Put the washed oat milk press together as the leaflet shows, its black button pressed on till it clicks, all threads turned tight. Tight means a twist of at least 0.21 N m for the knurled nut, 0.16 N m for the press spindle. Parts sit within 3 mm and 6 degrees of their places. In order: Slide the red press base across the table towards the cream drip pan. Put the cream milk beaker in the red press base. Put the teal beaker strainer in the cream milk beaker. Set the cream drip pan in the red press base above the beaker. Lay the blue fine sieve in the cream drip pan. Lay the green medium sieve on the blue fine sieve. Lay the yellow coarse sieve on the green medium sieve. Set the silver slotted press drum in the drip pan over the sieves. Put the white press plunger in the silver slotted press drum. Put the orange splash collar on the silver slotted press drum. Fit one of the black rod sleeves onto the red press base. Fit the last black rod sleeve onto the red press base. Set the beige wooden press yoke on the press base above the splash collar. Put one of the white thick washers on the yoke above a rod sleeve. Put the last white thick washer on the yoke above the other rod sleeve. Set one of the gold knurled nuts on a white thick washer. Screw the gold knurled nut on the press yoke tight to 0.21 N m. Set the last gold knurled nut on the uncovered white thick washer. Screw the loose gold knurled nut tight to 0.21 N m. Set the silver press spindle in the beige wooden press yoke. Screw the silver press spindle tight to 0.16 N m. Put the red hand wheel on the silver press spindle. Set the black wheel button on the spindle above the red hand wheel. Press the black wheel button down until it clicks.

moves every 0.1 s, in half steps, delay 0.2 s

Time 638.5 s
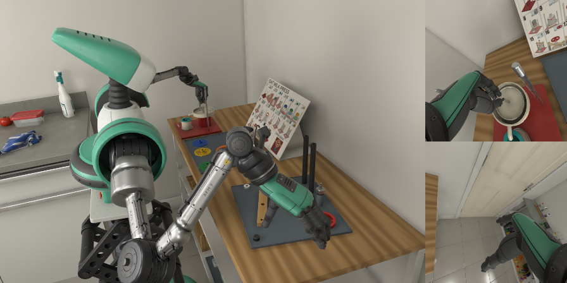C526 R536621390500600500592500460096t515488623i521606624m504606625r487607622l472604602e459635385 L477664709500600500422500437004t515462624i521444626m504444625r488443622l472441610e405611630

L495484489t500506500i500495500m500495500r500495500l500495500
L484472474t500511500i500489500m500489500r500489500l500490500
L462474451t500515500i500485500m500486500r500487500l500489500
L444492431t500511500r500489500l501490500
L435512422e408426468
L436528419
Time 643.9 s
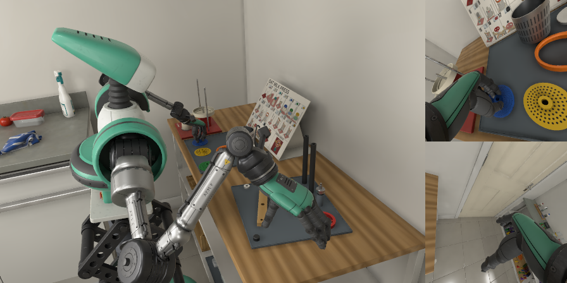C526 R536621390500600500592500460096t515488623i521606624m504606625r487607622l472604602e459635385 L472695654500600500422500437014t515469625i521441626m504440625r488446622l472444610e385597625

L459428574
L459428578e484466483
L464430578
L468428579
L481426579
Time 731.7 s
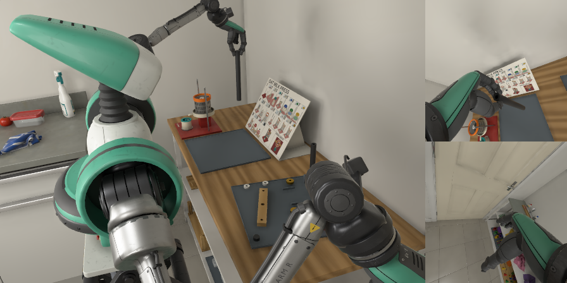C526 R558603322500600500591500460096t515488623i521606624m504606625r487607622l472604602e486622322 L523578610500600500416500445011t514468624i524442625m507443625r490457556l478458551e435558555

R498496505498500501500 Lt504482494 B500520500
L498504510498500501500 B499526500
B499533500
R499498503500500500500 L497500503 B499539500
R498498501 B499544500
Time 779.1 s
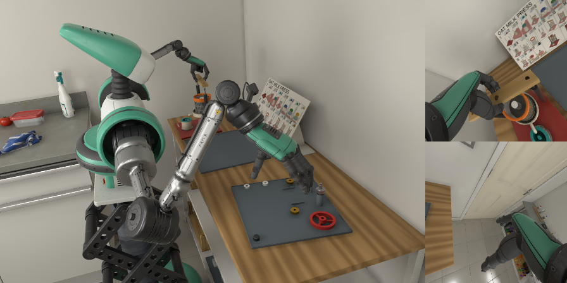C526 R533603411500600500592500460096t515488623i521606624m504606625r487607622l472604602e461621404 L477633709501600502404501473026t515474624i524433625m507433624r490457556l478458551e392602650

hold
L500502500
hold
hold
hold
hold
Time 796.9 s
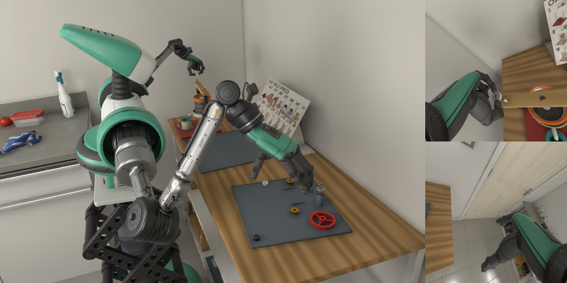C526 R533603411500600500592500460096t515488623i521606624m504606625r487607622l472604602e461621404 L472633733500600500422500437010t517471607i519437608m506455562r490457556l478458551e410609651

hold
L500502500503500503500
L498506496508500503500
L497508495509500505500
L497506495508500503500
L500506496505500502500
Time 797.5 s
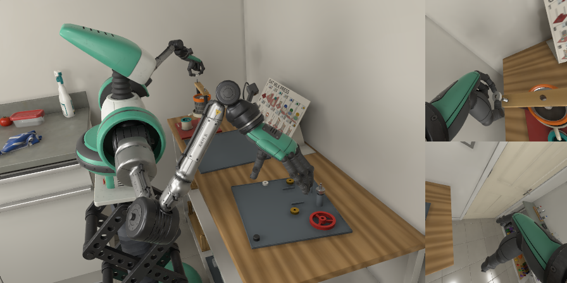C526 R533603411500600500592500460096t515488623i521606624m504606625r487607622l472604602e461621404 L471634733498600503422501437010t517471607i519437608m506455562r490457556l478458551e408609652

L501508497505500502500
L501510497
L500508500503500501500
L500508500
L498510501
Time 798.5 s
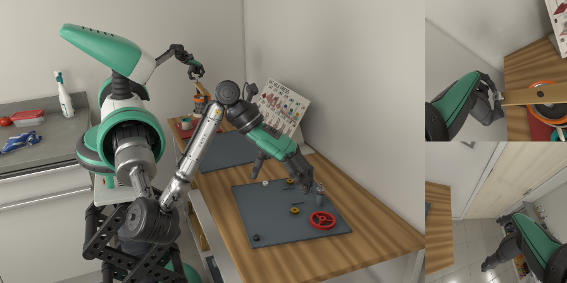C526 R533603411500600500592500460096t515488623i521606624m504606625r487607622l472604602e461621404 L471639732496600508422502437010t517471607i519438608m506455562r490457556l478458551e401609651

L501512502
L499514503
L499514503
L499512503
L499512503
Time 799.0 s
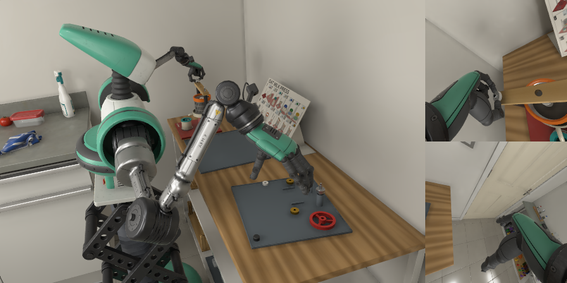C526 R533603411500600500592500460096t515488623i521606624m504606625r487607622l472604602e461621404 L471642732496600508422502437010t517471607i519438608m506455562r490457556l478458551e400609651

L499508503
hold
hold
Lt500498499i500505497
L501500502t500499500i500502499
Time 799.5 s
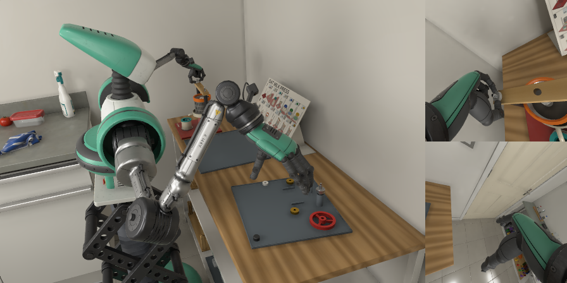C526 R533603411500600500592500460096t515488623i521606624m504606625r487607622l472604602e461621404 L471644732496600508422502437010t517471607i519438608m506455562r490457556l478458551e400609651

Lt500501500i500499500
L500496500t499502500
L503478492t499502499i500498500
L507458477t499503500i500498500
L516446444500504500500t499505500i499493500m500501502r500501501l500501501
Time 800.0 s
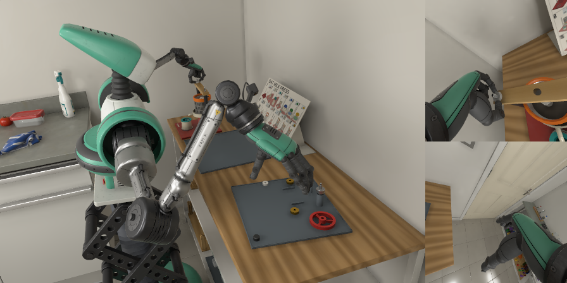C526 R533603411500600500592500460096t515488623i521606624m504606625r487607622l472604602e461621404 L471643732496600508422502437012t518473608i519437608m506455562r490457556l478458551e400609651

L526450413500508500500t499506500i498491500m500501505r501503503l500500503
L531460395498508501500t500504499i498493500m500501506r500502506l500501504
L533472390497508499500t500501499m500500506r500501504l501503504
L534482387497508499500m500500506r500500503l501502505
L535492389497510499500m500500505r500500502l500500503e470476487
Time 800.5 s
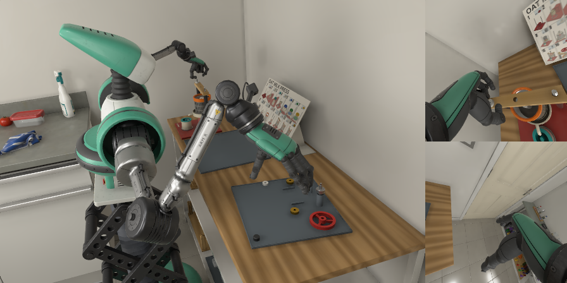C526 R533603411500600500592500460096t515488623i521606624m504606625r487607622l472604602e461621404 L477632714496600508419502441023t516479607i517428608m506456568r490460560l478459554e391601650

L537500388496510500500r500500502l500499503
L537504390496508500500m500500502r500500502l500500502
L537510390497508499500r500500502
L538518392497508499500r500500502
L539524394497510499500r500500502
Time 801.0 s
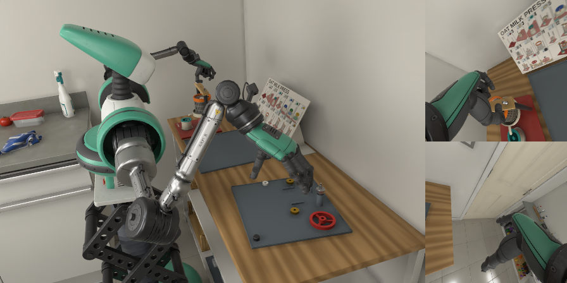C526 R533603411500600500592500460096t515488623i521606624m504606625r487607622l472604602e461621404 L486631685497600507415501447022t517479606i517427608m506456574r490460564l478460559e385594647

L542528395497510499500l501500500
L543530397497508499500
L541534397497508499500
L542538399498508501500
L542538399498508501500
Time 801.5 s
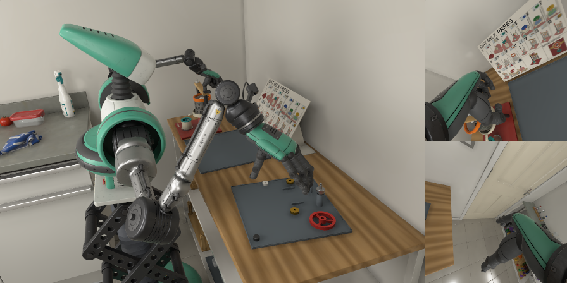C526 R533603411500600500592500460096t515488623i521606624m504606625r487607622l472604602e461621404 L496638658499600506411502454022t517479606i517427608m506456574r490460566l479461559e389599649

L542540401497508499500
L542542401497508499500
L541544402498510501500e572566493
L541544402498510501500
L543546403498508501500
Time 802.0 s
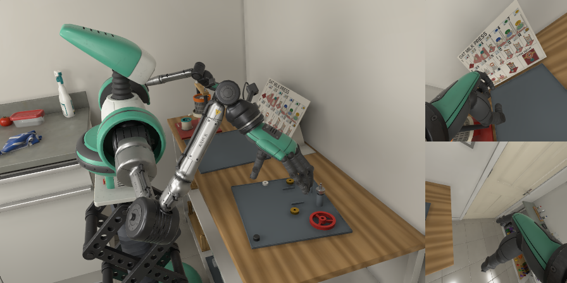C526 R533603411500600500592500460096t515488623i521606624m504606625r487607622l472604602e461621404 L507648632499600504408501460022t517479606i517427608m506456574r490460566l479461559e404616651

L543548403497508499500
L542548404499508498500
L542550404499508498500
L542550404498508501500
L542550404498508501500
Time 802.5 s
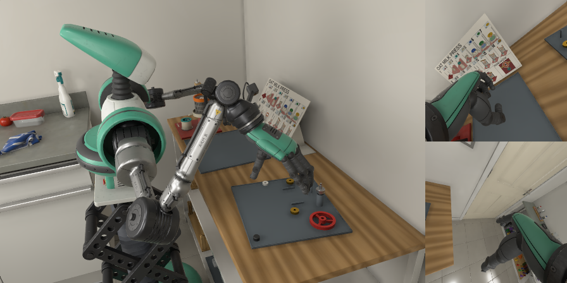C526 R533603411500600500592500460096t515488623i521606624m504606625r487607622l472604602e461621404 L518660606500600503405501468022t517479606i517427608m506456574r490460566l479461559e424632645

L542550406497508499500
L542550406499508498500e557532447
L541552406499508498500e554526446
L541552406497508499500
L541554406497510499500
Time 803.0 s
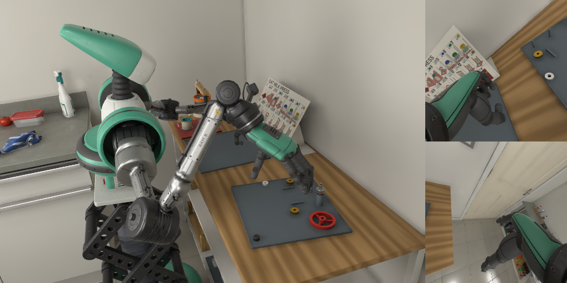C526 R533603411500600500592500460096t515488623i521606624m504606625r487607622l472604602e461621404 L528673582500600502403500474022t517479606i517427608m506456574r490460566l479461559e441643632

L541554408497508499500
L540554411497508499500
L537552417497508499500
L527544439
L517532461
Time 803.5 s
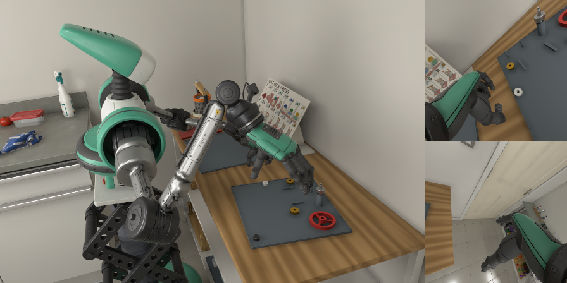C526 R533603411500600500592500460096t515488623i521606624m504606625r487607622l472604602e461621404 L539687558499600500402500482022t517479606i517427608m506456574r490460566l479461559e453650615

L510518482
L502506495500502500500
L500500500
hold
hold
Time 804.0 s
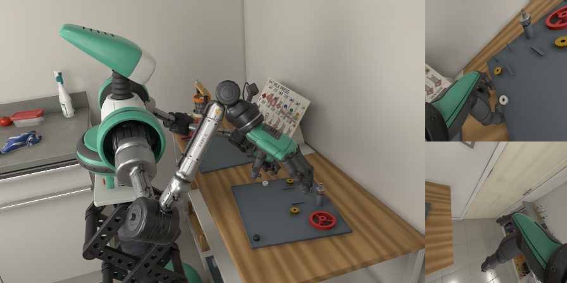C526 R533603411500600500592500460096t515488623i521606624m504606625r487607622l472604602e461621404 L542692550499600500401499484022t517479606i517427608m506456574r490460566l479461559e457652607

L498516501
L496532500499498498500e494506501
L496542500
L497538499
L497530499
L499520498
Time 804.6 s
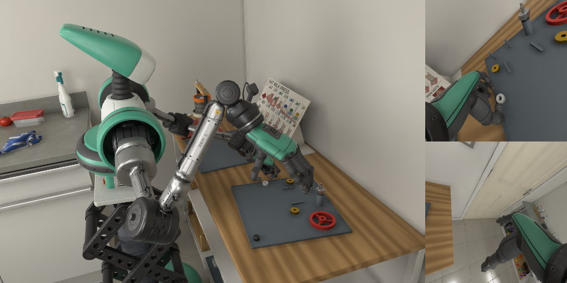C526 R533603411500600500592500460096t515488623i521606624m504606625r487607622l472604602e461621404 L542698550500600500401500484022t517479606i517427608m506456574r490460566l479461559e456653607

hold
hold
hold
L499504498t501494500i501505500
L499506498t501489500i501511500
Lt501489500i501512501
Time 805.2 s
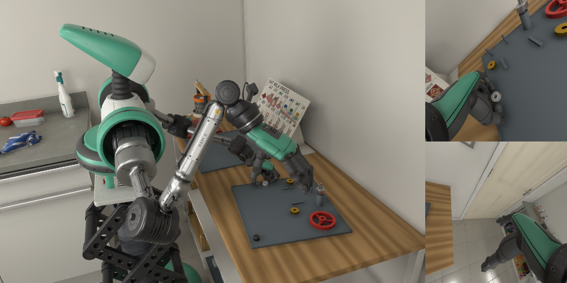C526 R533603411500600500592500460096t515488623i521606624m504606625r487607622l472604602e461621404 L542702550501600500401501483022t517479606i517428607m506456574r490460566l479461559e455654606

Li501511501
Lt500498500i500499500
Lt500504498i501502498m500500499r500500499
Lt500501497i501504497m500500497r500500497l500500497
hold
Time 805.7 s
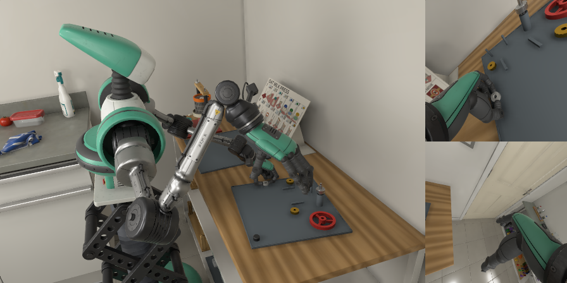C526 R533603411500600500592500460096t515488623i521606624m504606625r487607622l472604602e461621404 L542702550501600499401501483010t517471607i518436608m506456574r490460566l479461559e455654606

Lt500497499i500505499m500500497r500500497
Lm500500497r500500497l501499498
Lt500497500i500505500m500500497l501499498
L498502501t501497499i501506499m500500497r500500497l501499498
L498500501m500500497r500500497l500500498
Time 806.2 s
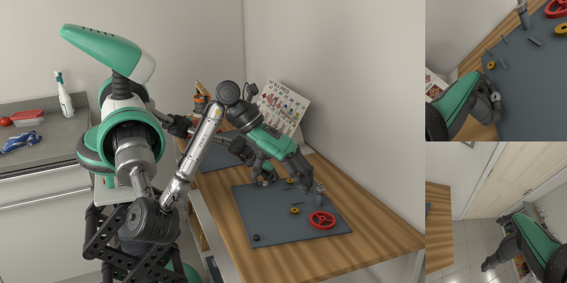C526 R533603411500600500592500460096t515488623i521606624m504606625r487607622l472604602e461621404 L542702550501600500401501483010t517472605i518437606m506456570r490460562l479460556e455654606

L497496503m500500497l500500498
L491480515m500500497r500499498l500500498
L486462533
L474448558t499497498m500499498r500499498l500499498
L466444579e465478573
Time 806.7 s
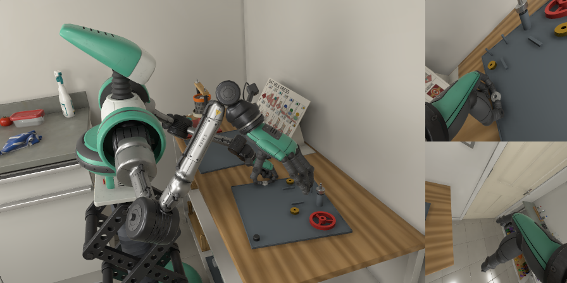C526 R533603411500600500592500460096t515488623i521606624m504606625r487607622l472604602e461621404 L541701551500600500401500484010t518471606i518437608m506456565r490460558l479460553e455654607

L459442592500498500500e457472579
L459442594m500500499r499498499
L458442594501498502500
L458444594501498502500
L458444594
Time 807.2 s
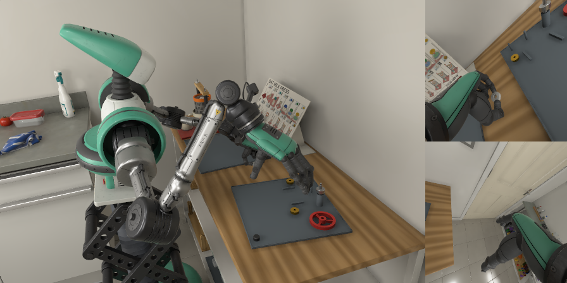C526 R533603411500600500592500460096t515488623i521606624m504606625r487607622l472604602e461621404 L533687570501600500402501483010t517471606i518437608m506455563r490459556l478459551e445649624

L458446594500498500500
L458444594e437446555
L457444593501498502500e434440553
L458442590501498502500
L458442590
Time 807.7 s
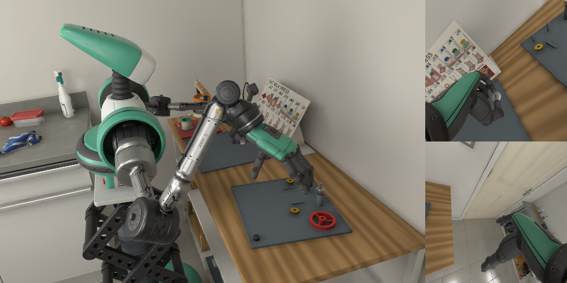C526 R533603411500600500592500460096t515488623i521606624m504606625r487607622l472604602e461621404 L522673594501600500402501481010t517471607i518437608m506455563r490457556l478458551e429638640

L457438588500498500500
L456436586
L455436584
L456438586501498502500
L459446592
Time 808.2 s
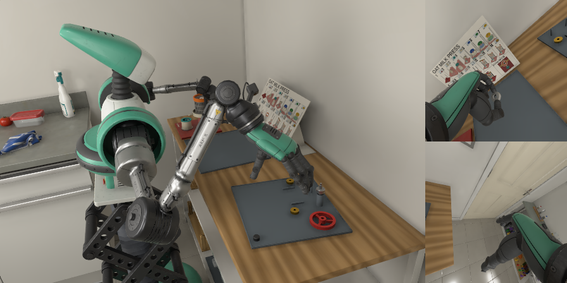C526 R533603411500600500592500460096t515488623i521606624m504606625r487607622l472604602e461621404 L511658617501600500402501479010t517471607i518437608m506455563r490457556l478458551e410622650

L462456599498498501500
L464462604498498501500
L464464604500498500500
L464466604
L464468604500498500500
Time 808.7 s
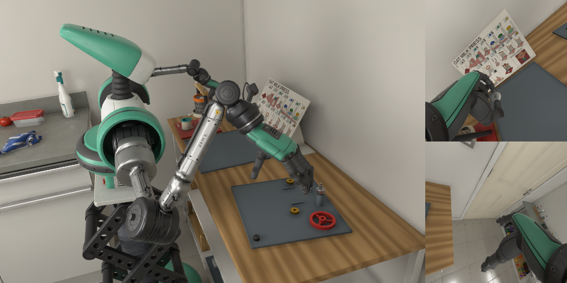C526 R533603411500600500592500460096t515488623i521606624m504606625r487607622l472604602e461621404 L501645642500600500403500478010t517471607i518437608m506455563r490457556l478458551e393603650

L464468604500496500500
L464470603e487494495
L465472600
L467474597
L472480583501498502500
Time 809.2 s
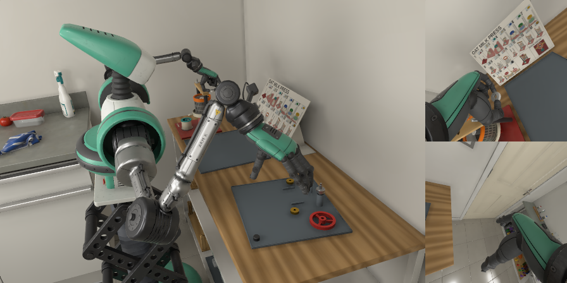C526 R533603411500600500592500460096t515488623i521606624m504606625r487607622l472604602e461621404 L491637669500600500403500475010t517471607i518437608m506455563r490457556l478458551e385595647

L478486567
L484494547
L489500529
L493502514
hold
